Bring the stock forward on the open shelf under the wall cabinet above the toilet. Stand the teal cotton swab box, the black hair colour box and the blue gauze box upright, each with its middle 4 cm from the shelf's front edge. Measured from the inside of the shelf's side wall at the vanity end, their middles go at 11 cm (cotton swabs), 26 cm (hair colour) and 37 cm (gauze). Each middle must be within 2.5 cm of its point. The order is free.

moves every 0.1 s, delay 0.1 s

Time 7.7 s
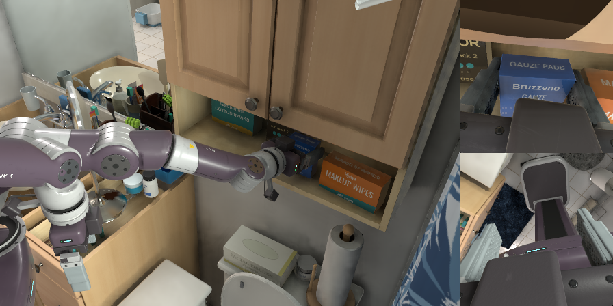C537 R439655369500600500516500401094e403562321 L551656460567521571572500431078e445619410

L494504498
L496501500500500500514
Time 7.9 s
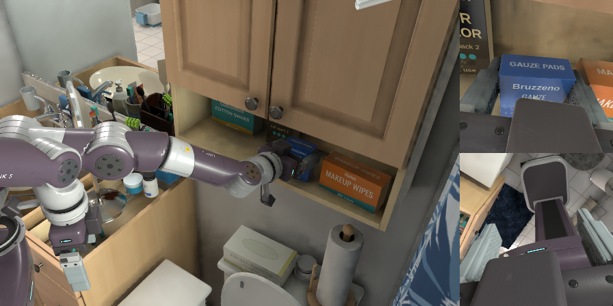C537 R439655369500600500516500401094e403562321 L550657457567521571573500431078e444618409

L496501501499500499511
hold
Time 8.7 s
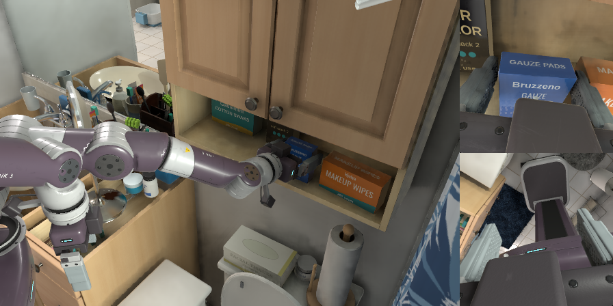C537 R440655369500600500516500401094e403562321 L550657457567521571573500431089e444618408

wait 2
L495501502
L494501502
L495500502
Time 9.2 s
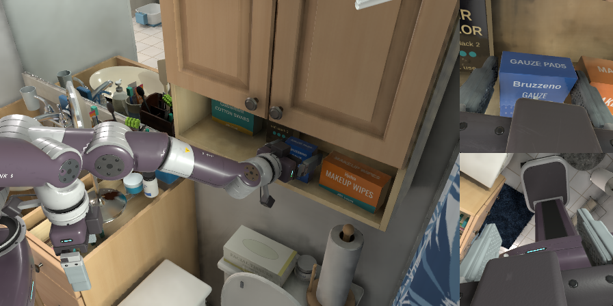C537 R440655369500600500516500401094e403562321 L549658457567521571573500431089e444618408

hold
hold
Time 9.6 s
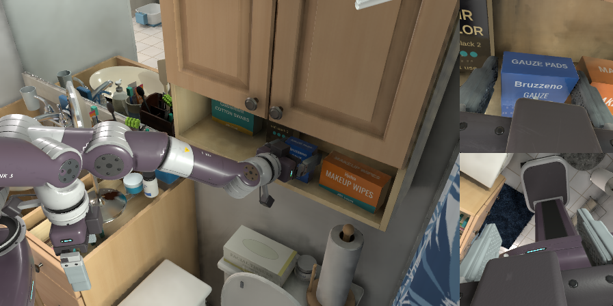C537 R440655369500600500516500401094e403562321 L549658457567521571573500431089e444618409

L465496479
L459495487500498500506
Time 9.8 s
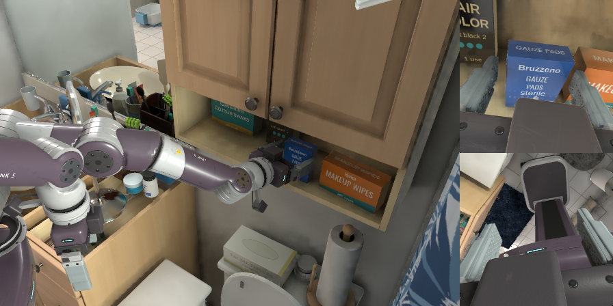C537 R440655369499600499516500401094e403562321 L543657452567521571573500431089e440614406

L457495504501496500500
L459495522501494499500
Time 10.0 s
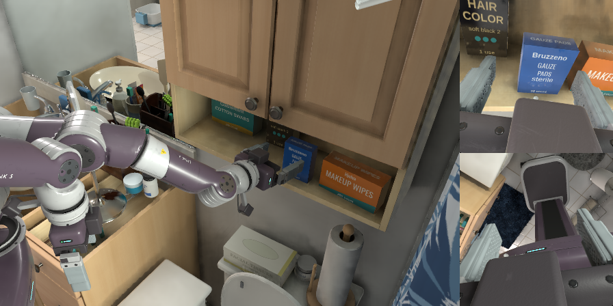C537 R439655369500600500516500401094e403562321 L534656449567520572573500432094e434609404

L466495535501494499500
L476496541501494499500
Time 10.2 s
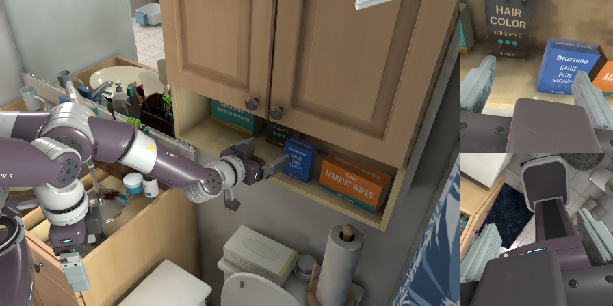C537 R439655369500600500516500401094e403562321 L526654455564519575576500435094e429605405

L493497542502496498500e512509514
L508498540503498498500e522517516
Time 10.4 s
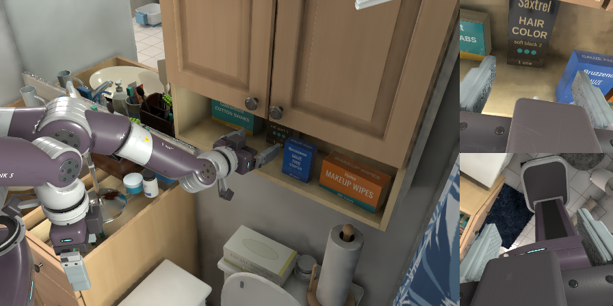C537 R439655369500600499516500401094e403562321 L523653464561518577578500438094e427605408

L513499532503499498500e524519513
L511500523e520517508
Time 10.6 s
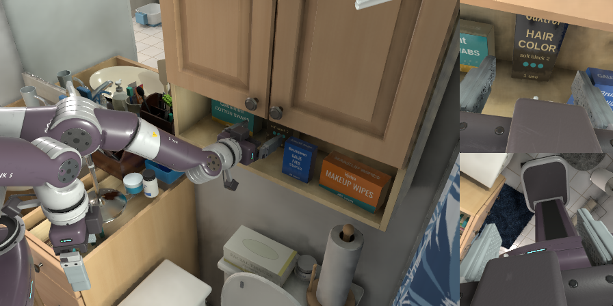C537 R439655369500600500516500401094e403562321 L526653472560515578579500439094e430607412

L505499512
hold
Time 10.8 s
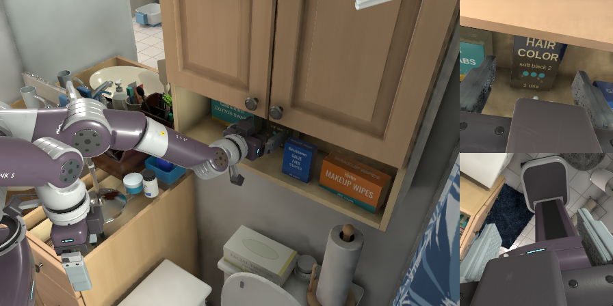C537 R440655369500600500516500401094e403562321 L529653476560514578579500439094e432609415

hold
hold
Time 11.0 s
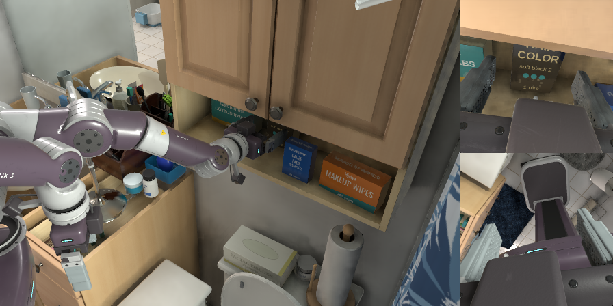C537 R440655369500600500516500401094e403562321 L529653476560514578579500439094e433609415

L508501512500499500500
L519501525
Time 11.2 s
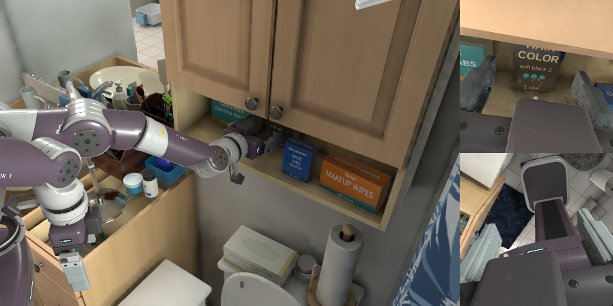C537 R439655369500600500516500401094e403562321 L529652476560514578579500439094e433609415

L522502531500499500500
L520501531
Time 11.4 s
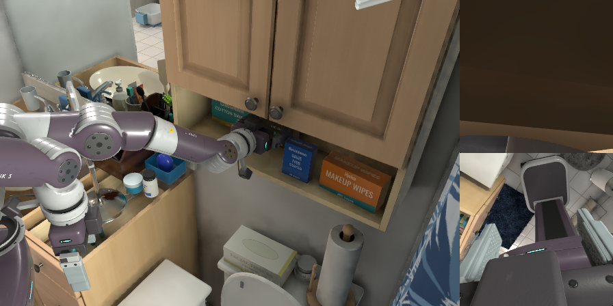C537 R439655369500600500516500401094e403562321 L535652482559514579580500440094e437613418

L515500526
L510499521
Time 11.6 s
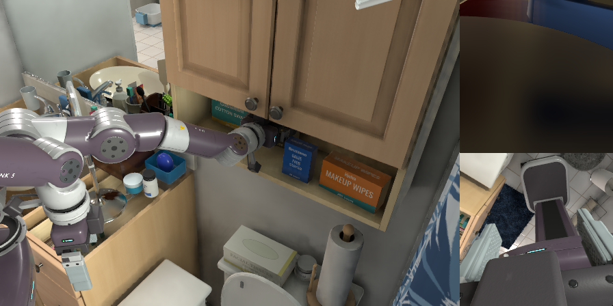C537 R440655369500600500516500401094e403562321 L540653489559514580581500441094e441618421

L504499512
hold
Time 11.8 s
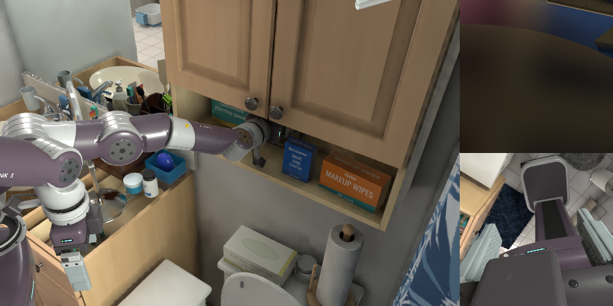C537 R440655369500600500516500401094e403562321 L543653493559514580580500441094e443622424

hold
L496500500500500500482
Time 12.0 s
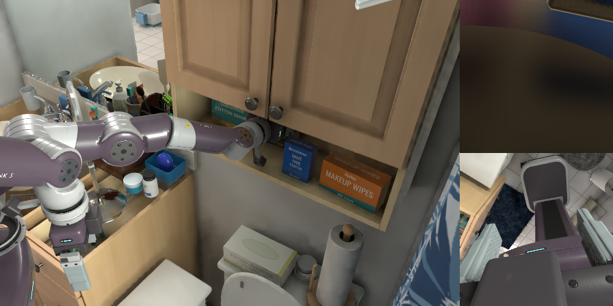C537 R439655369500600500516500401094e403562321 L543653493559514579580500440094e444623425

hold
hold
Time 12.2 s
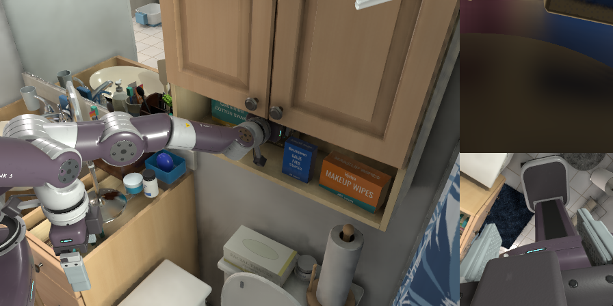C537 R439655369500600500516500401094e403562321 L543652493559514579580500440084e444623425

L495502501
L495501501
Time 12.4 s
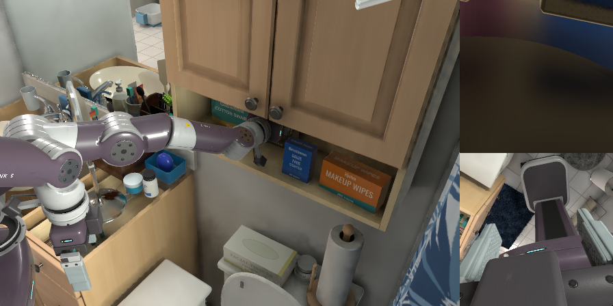C537 R440655369500600500516500401094e403562321 L543652493559514579580500440084e444623425

L495500501
L495498501500500500490
hold
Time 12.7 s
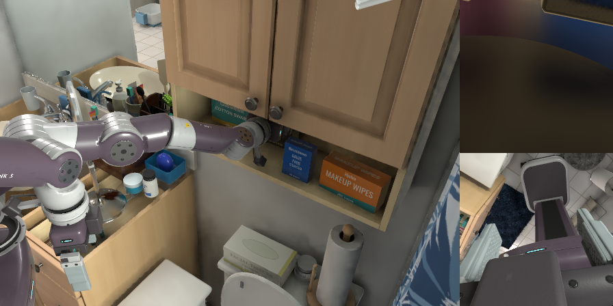C537 R440655369500600500516500401094e403562321 L543652493559514579580500440084e444623425

hold
L496498500500500499500
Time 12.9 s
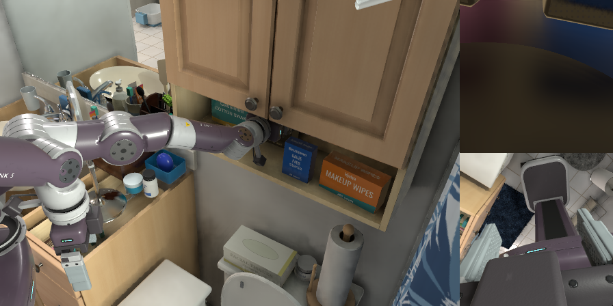C537 R440655369500600499516500401094e403562321 L543652493559515579580500440083e444622425

hold
hold
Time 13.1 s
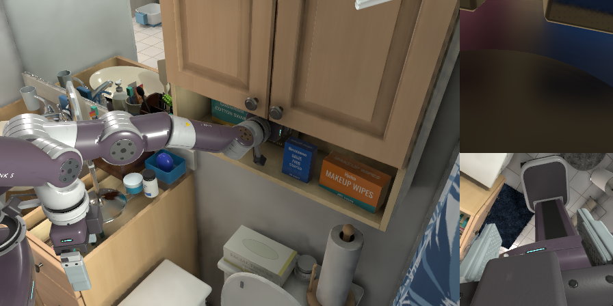C537 R440655369500600500516500401094e403562321 L543652493559514579580500440083e444622425

hold
L487500489500501500500
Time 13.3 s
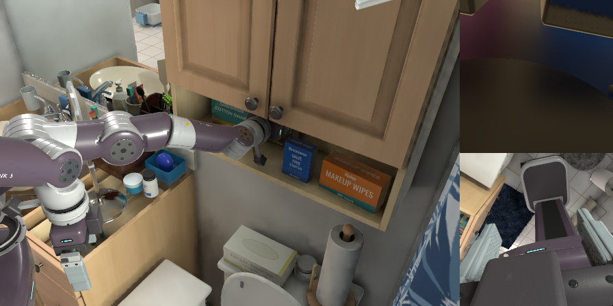C537 R440655369500600500516500401094e403562321 L543652493559514579580500440083e444622425

L479500478500502500500
L475499471500502499500
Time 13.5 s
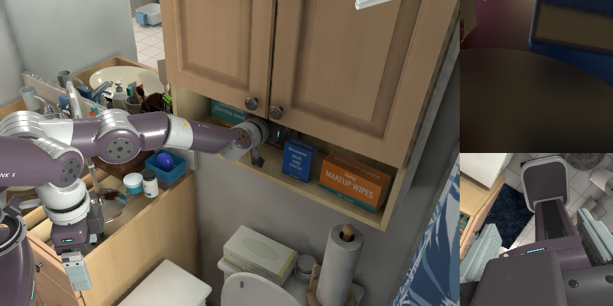C537 R440655369499600499516499401094e403562321 L541652490560514579579500439083e442620424

L474499469500502499500
L476500471500502500500
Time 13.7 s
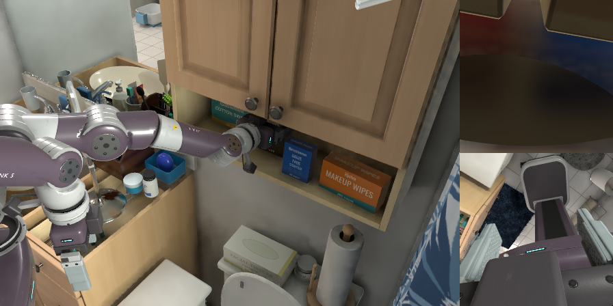C537 R439655369499600499516500401094e403562321 L536652483562514577578499438083e438616420

L479501475
L484503483
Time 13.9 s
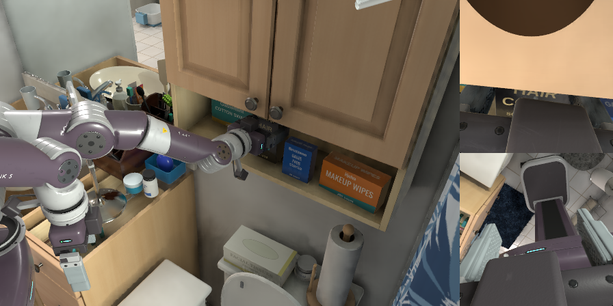C537 R439655369500600500516500401094e403562321 L531651476563514576577500437083e433612416

L490505491500500500500
L494504496
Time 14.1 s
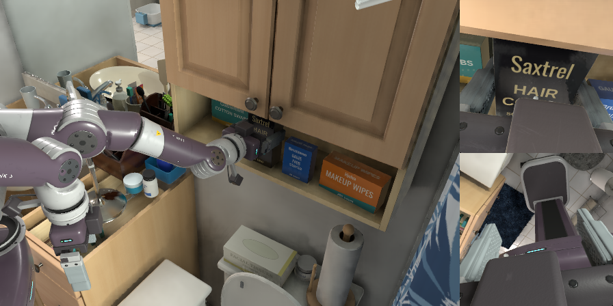C537 R439655369500600499516500401094e403562321 L528652473563514577577500437083e431609414

L496503499500501500514
hold
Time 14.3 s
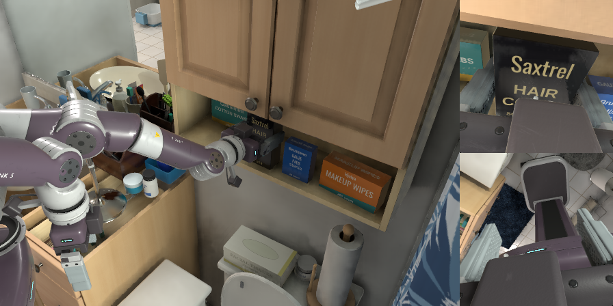C537 R440655369500600499516500401094e403562321 L528652472563514576577500436083e430609413

hold
L497500502
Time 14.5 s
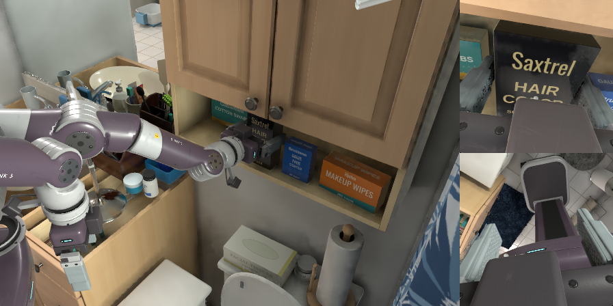C537 R439655369500600500516500401094e403562321 L528653472563514576577500436094e430609413

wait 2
L487501488
L475502476
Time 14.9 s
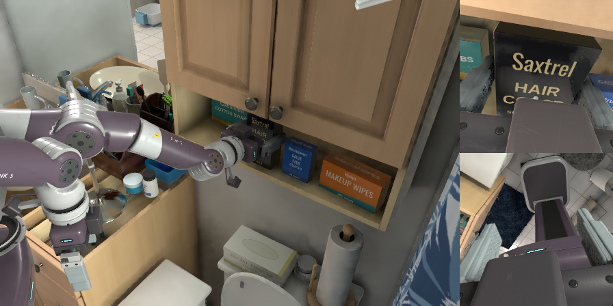C537 R440655369500600500516500401094e403562321 L528653472563514576577500436094e430609414

L464502475501499502500
Re505501501 L457502485502499506494e487484488
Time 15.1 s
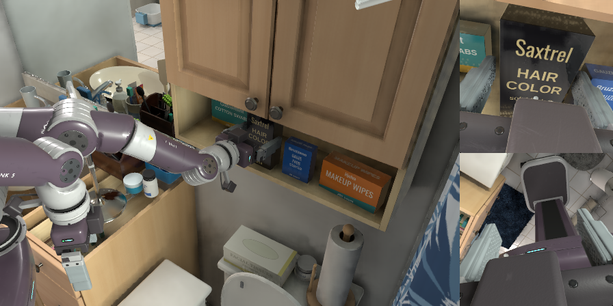C537 R440655369499600499516500401094e403562321 L523653467564514576577500436094e426607411

L455503505504499510500
L457505525506498514500
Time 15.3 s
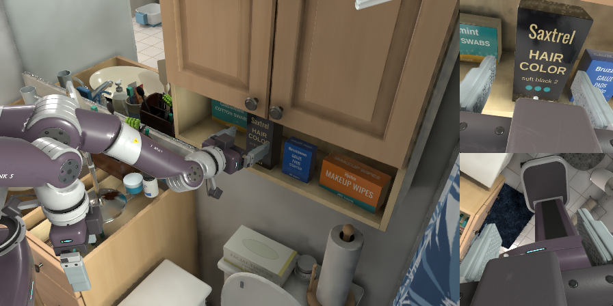C537 R439655369499600500516500401094e403562321 L514653462563515576577504436088e421602408

L465506539507498515500
L477504545507499514500
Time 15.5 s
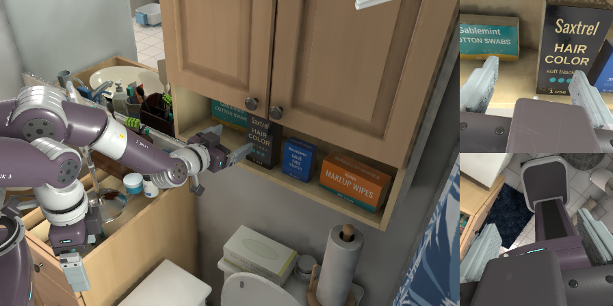C537 R439655369500600500516500401094e403562321 L505654467560518578576515437088e416599409

L496503546506500512500
L512502543504500509500
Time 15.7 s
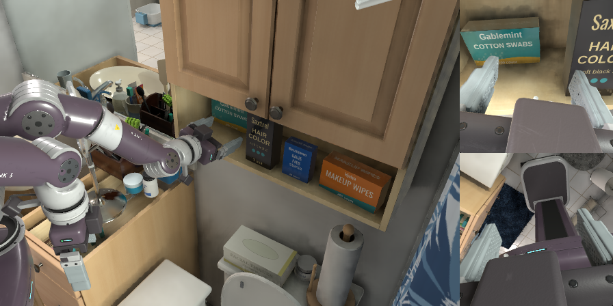C537 R439655369500600499516500401094e403562322 L500655476558520579574526438088e414598413

L517501535503500505500
L513501525502501503500
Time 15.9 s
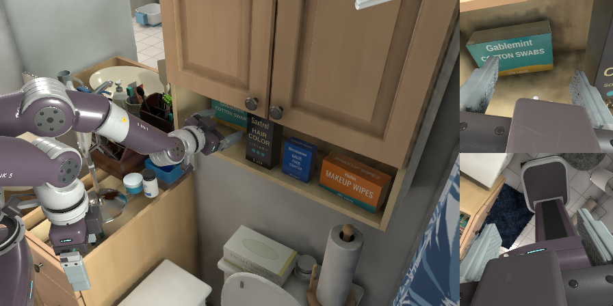C537 R439655369500600500516500401094e403562321 L503655486557522579572533439088e418600418

L506500513
L499500505501500500500
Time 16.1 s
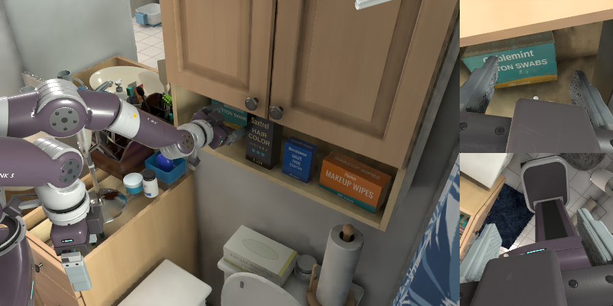C537 R440655369500600500516500401094e403562321 L507655491557522579571536439088e420603421

L497499501
hold
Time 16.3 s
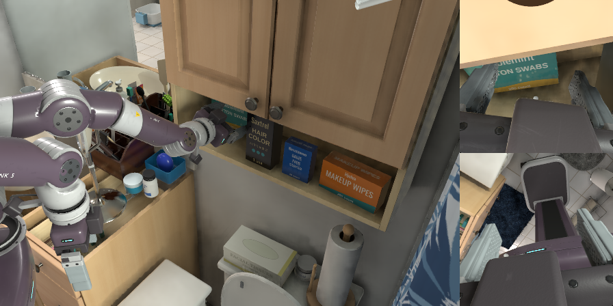C537 R440655369500600500516500401094e403562321 L508655492557522579571536440088e421603421

L500501503
L506502511
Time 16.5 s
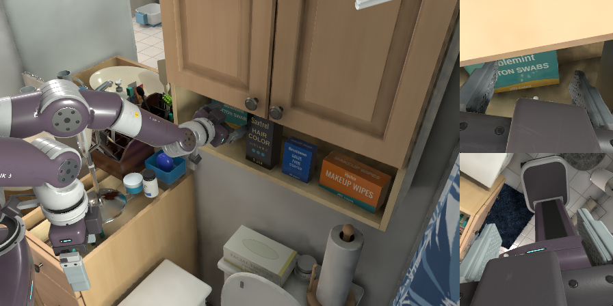C537 R439655369500600500516500401094e403562321 L507655492557522580571537440088e421603421

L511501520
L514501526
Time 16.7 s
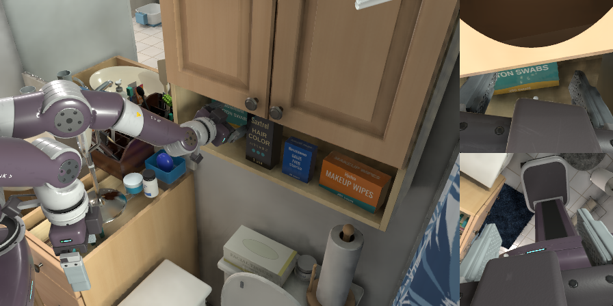C537 R439655369500600500516500401094e403562321 L509655494556521580571537440088e422604422

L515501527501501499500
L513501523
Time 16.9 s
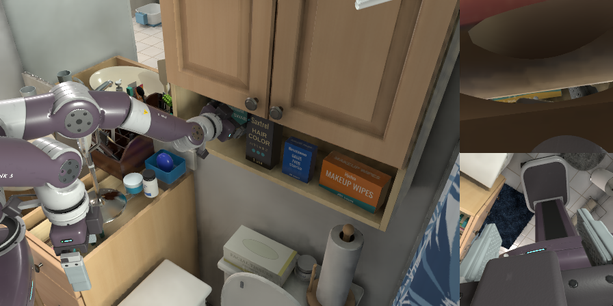C537 R440655369500600500516500401094e403562321 L513655499556522580571537440088e425607426

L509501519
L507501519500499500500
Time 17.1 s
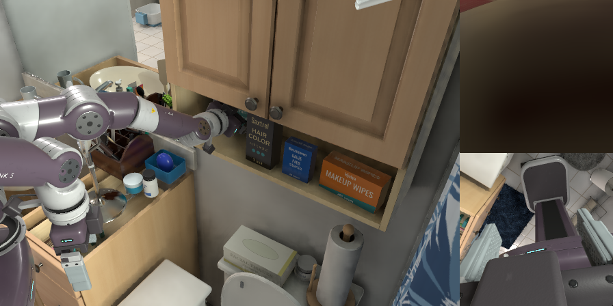C537 R440655369500600500516500401094e403562321 L517655504558521579570536439089e427610428

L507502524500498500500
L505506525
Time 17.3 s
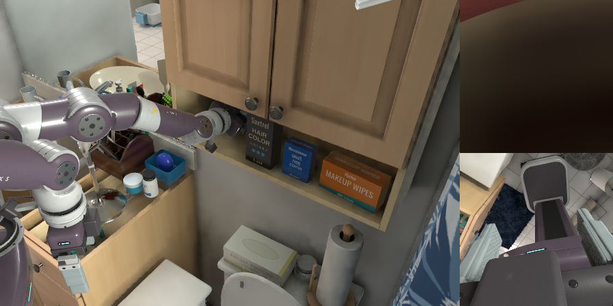C537 R439655367500600500516500401094e403562321 L519655504559522578569537437091e429612430

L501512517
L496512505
